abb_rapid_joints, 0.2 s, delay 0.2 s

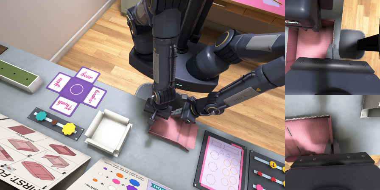R joints -44 58 -16 111 -9 23 42, 360 6 18, 0 -1 -100, 1 -100 1, 6. L joints 1 44 -5 134 -99 -14 5, 306 89 27, 0 -50 -87, -100 -1 0, 1. Torso joints 543. Base. Camera 694 9 745, -50 -12 -86, -36 93 9
T_ROB_R: MoveAbsJ [-44.0,58.3,-15.7,111.3,-9.0,23.2,42.2], vmax, fine, tool0;
T_ROB_R: g_MoveTo 5.6;
T_ROB_L: MoveAbsJ [0.8,44.2,-5.3,134.2,-98.7,-13.8,5.0], vmax, fine, tool0;
T_ROB_L: g_MoveTo 1.0;
Set_torso [542.7];
Set_base [0.0,0.0,0.0];

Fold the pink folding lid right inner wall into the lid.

T_ROB_R: MoveAbsJ [-43.7,59.4,-15.6,110.9,-8.9,22.6,42.3], vmax, fine, tool0;
T_ROB_R: g_MoveTo 6.3;
T_ROB_L: MoveAbsJ [0.7,44.4,-5.4,134.0,-99.1,-14.1,5.3], vmax, fine, tool0;
T_ROB_L: g_MoveTo 0.0;
Set_base [0.1,0.0,0.0];
